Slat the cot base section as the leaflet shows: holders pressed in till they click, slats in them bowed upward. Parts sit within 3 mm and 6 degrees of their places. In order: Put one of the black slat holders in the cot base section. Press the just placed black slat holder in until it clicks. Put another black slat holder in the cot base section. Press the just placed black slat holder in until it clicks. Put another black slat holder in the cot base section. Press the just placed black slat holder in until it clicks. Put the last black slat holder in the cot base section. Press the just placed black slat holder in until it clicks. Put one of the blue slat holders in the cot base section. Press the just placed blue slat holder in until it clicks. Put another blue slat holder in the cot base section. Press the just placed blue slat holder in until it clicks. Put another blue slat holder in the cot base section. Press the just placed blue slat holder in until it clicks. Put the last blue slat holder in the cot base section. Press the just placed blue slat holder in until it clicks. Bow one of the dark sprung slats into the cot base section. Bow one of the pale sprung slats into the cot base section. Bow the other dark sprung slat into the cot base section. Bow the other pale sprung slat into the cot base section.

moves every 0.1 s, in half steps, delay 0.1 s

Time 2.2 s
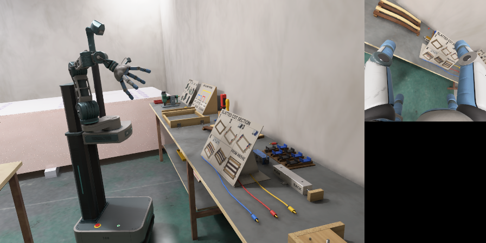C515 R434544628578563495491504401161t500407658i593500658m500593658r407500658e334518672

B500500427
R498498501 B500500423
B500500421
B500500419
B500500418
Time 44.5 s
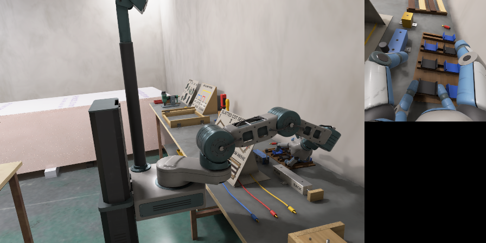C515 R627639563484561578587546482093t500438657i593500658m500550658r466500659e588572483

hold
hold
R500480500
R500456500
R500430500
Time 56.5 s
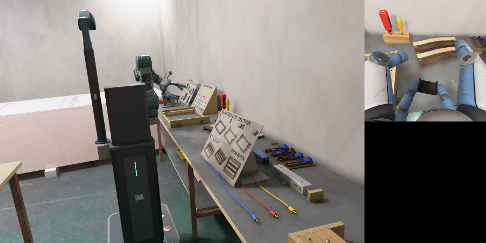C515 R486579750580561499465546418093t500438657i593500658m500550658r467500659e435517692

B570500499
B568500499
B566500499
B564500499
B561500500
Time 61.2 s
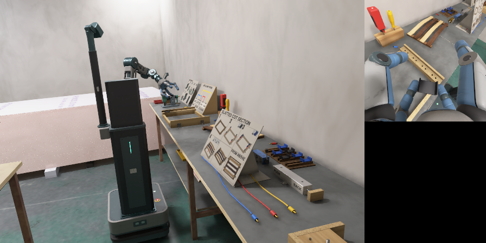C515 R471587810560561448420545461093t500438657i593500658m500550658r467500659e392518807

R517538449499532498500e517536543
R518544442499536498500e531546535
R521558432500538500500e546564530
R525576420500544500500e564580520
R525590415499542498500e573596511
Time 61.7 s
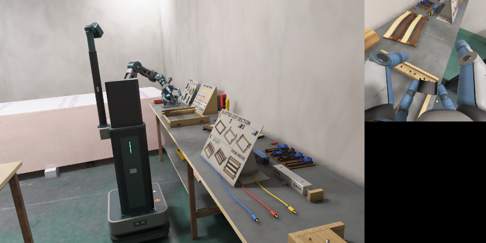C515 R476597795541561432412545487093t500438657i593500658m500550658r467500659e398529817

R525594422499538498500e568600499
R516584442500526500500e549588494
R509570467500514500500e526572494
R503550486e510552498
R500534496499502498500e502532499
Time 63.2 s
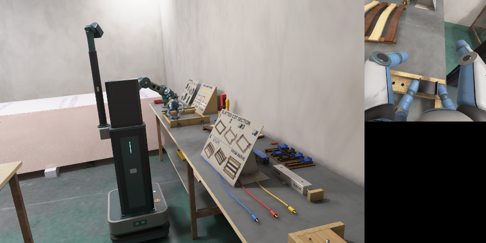C515 R479627782524557421413548508093t500438657i593500658m500550658r467500659e412562820

R500514500
R499514503
R500514500
R502510499m500496499r500500499
Rm500493498r500500497
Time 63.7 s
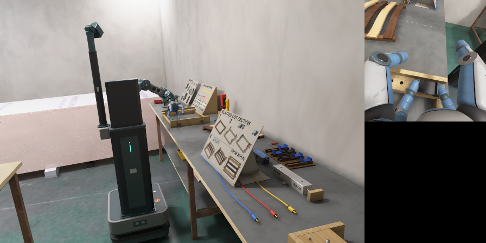C515 R479632781524556421413548508093t500438657i593500658m500550658r467500659e412566821

Rm500491497r500500497
R501500502m500488497r502500497
Rm500486497r505500497
Rm500502499r495500498
Rm500509500r492500499
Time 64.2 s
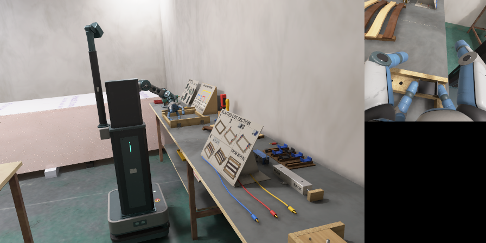C515 R479632781524556421413548508093t500438657i593500658m500550657r464500657e412567820

Rm500514500r489500500
Rm500516500r494500502
Rm500510501r501500502
Rr506500502
Rm500506502r508500502
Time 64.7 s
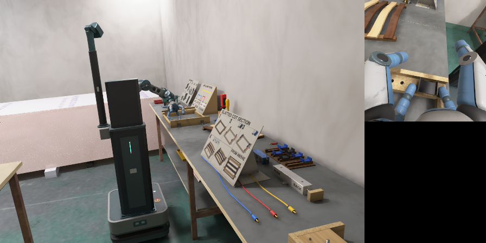C515 R479632781524556421413548508102t500438657i593500658m500559657r456500657e412566821

Rm500505501r503500500
Rm500504501
Rm500503500r498500499
Rm500503500
Rm500502499
hold
R499498498m500502498
R500474500m500501499
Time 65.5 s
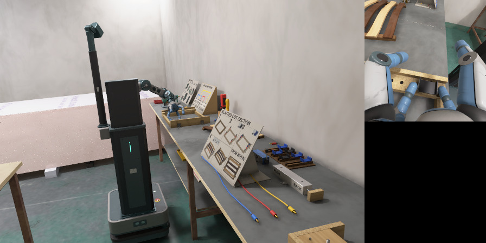C515 R479632781524557421413548508101t500438657i593500658m500558657r460500657e412566821

R506450500502502499500
R535456502511510496500m500499501
R559480503517518494500r499500500
R548510501514516497500
R520528501
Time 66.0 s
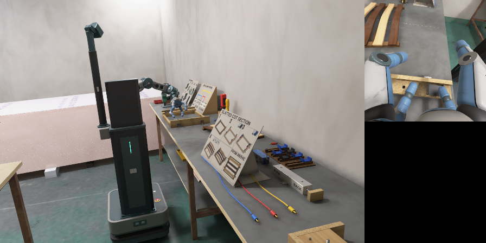C515 R487624782519562424415549519101t500438657i593500658m500558657r460500657e418563821

R500530500
R498528501
R500530500
R500528500e496526500
R504526500m500505501e497526499
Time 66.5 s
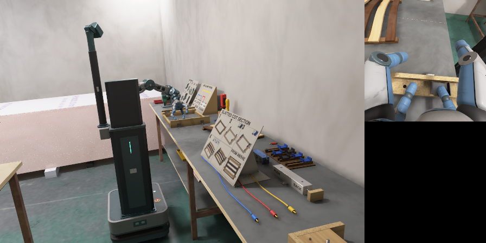C515 R487631782518563425415548521096t500438657i593500658m500553657r459500657e421567821

Rm500510502e497514497
Rm500512502
Rm500514501
Rm500516501
R508506499m500518500
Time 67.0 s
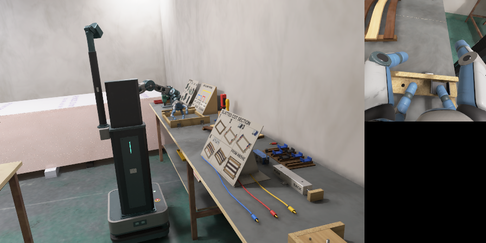C515 R487632782516564425414546521094t500438657i593500658m500551655r459500657e422568821

R506486500
R504468500m500517500
R498452501m500512501
R494440511500492496500m500499502
R484428525499480498500m500492502
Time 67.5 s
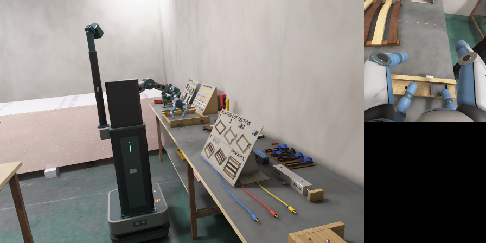C515 R488624782518564425415548520112t500438657i593500658m500569656r459500657e421565820

R470426544499466498500m500490501
R460434558499454498500
R456446569498446501500
R453450572498442501500m500498500
R453450572500442500500
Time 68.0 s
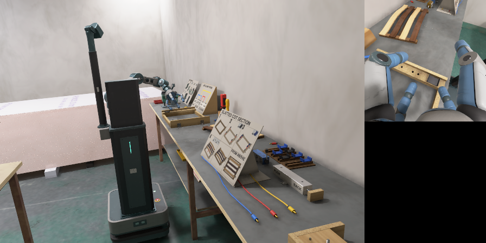C515 R479608796545563437414549487102t500438657i593500658m500559658r459500657e398551817

R450450571500444500500
R450450571500444500500
R453450572500444500500
R450450571500444500500
R450452571500442500500
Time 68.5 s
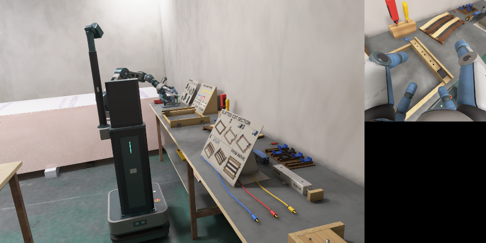C515 R467594816571563468432549445101t500438657i593500658m500558658r459500657e372538802

R450450571499442498500
R450450571500444500500
R452456566500448500500
R461462554500456500500
R472472539500468500500
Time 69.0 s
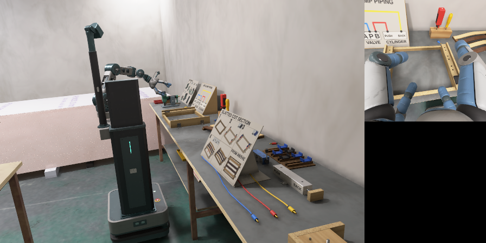C515 R454582835578562505467548419101t500438657i593500658m500558658r459500657e358528785

R482480526500478500500
R489490517500486500500
R494496507
hold
hold
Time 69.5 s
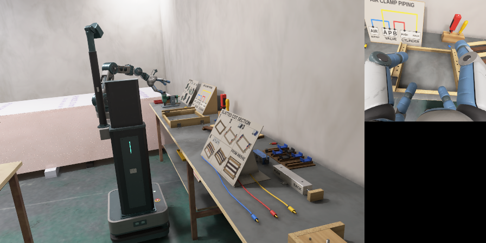C515 R451578840577562516479548415101t500438657i593500658m500558658r459500657e355525779

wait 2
B499500500
B495500500
B490500500
B484500500
B478500501
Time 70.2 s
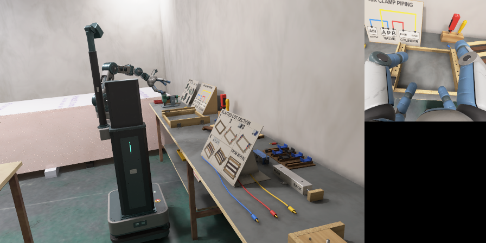C515 R451579837577562516479548415101t500438657i593500658m500558658r459500657e356525777

B473500501
B468500501
B463500501
B459500501
B454500501
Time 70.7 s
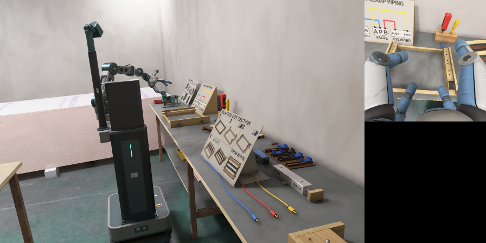C515 R456579821577562517479548415101t500438657i593500658m500558658r459500657e360525761

B450500501
B446500501
B442500501
B439500501
B436500501
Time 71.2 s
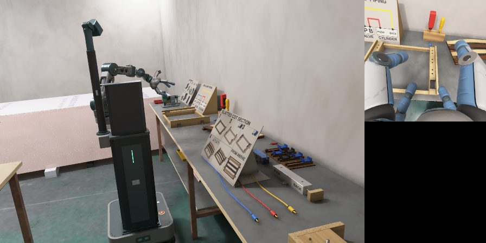C515 R463579793577562517480548415101t500438657i593500658m500558658r459500657e367525734

B433500501
B431500501
B430500502
B428500502
B427500502
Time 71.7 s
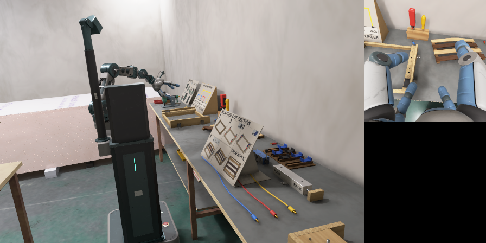C515 R473579757577562517480548415101t500438657i593500658m500558658r459500657e377525699

B427500501
B427500501
B427500502
B427500502
B428500502
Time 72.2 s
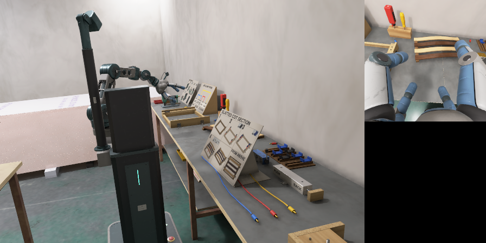C515 R483579719577562518481548415101t500438657i593500658m500558658r459500657e388525660

B430500501
B432500501
B435500501
B437500501
B440500501
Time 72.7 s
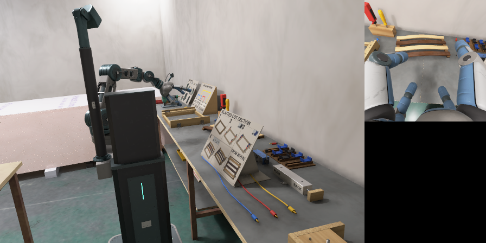C515 R493578683576562518481548415101t500438657i593500658m500558658r459500657e398525623

B444500501
B448500501
B451500501
B456500501
B461500501
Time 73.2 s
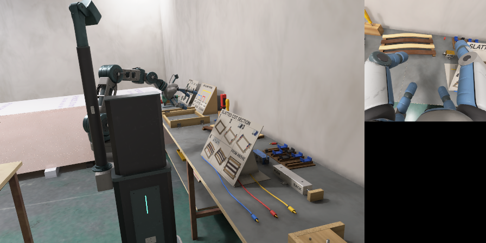C515 R501578655576562518481548414101t500438657i593500658m500558658r459500657e407525594

B465500501
B470500501
B475500501
B481500500
B486500500
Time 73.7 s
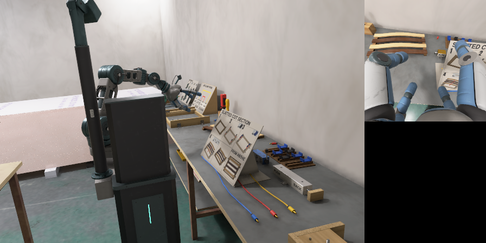C515 R506578639576562519482548414101t500438657i593500658m500558658r459500657e412525576

B492500500
B496500499
B497500493
B492500483
B486500471
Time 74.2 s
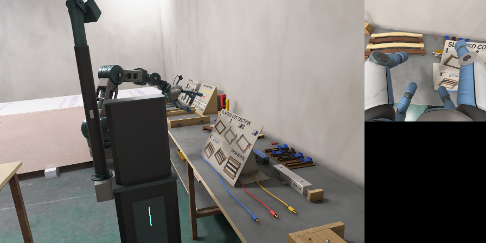C515 R508579635577562518481548415101t500438657i593500658m500558658r459500657e413525572

R503498497 B481500461
B476501451
R502500499 B472501443
R503500496 B468502437
B465502431
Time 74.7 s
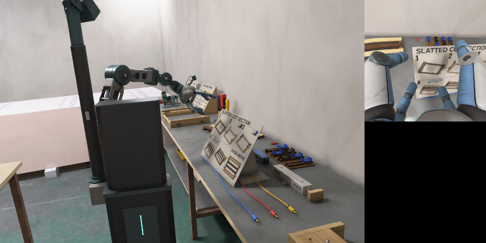C515 R528578609578562504466548419101t500438657i593500658m500558658r459500657e423525565

B462502426
B461503424
B460503421
B460503422
B461503425
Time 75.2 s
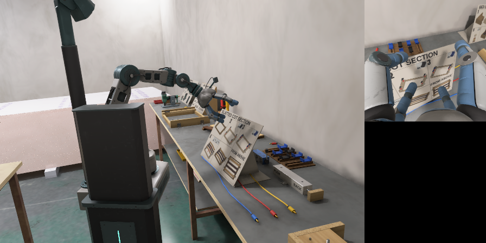C515 R551579561576562481444548432101t500438657i593500658m500558658r459500657e437525549

B463503428
R500500500 B465502433
B468502440
B472502447
R501500503 B477501455
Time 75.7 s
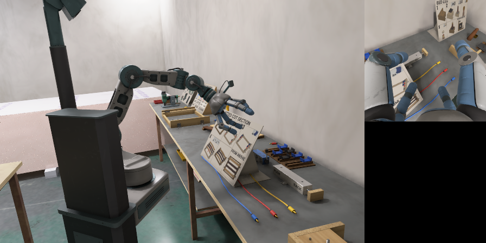C515 R558578512569562462429548449101t500438657i593500658m500558658r459500657e445525530

B482501466
B487501475
R499500502 B493501485
hold
hold
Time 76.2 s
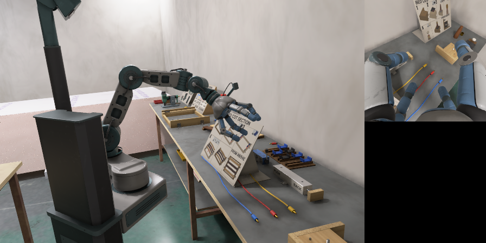C515 R557578494565562456424548456101t500438657i593500658m500558658r459500657e447525521

hold
hold
hold
hold
B502500496
B505500487
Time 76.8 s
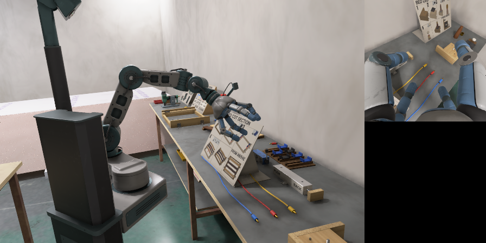C515 R557578495565562456424548456101t500438657i593500658m500558658r459500657e447525521

B509500474
B513500461
R501500498 B516499450
B519499441
B522498435
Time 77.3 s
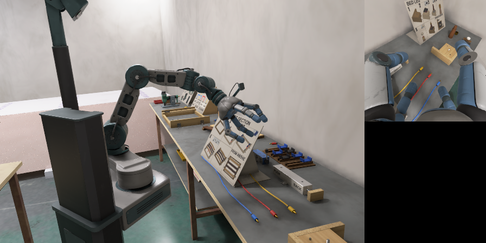C515 R562578486560562449420548464101t500438657i593500658m500558658r459500657e455525524

B525498428
R502502498 B527498423
B528498420
R500500498 B528497418
B528497419
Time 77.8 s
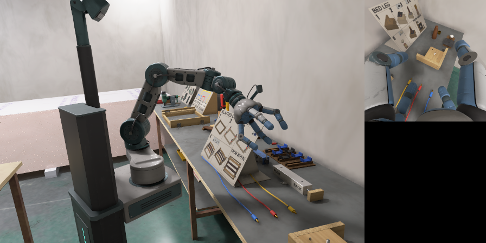C515 R570579463545562435413548487101t500438657i593500658m500558658r459500657e477525528

B527497423
B526498428
B524498434
B521498441
R500500500 B518498449
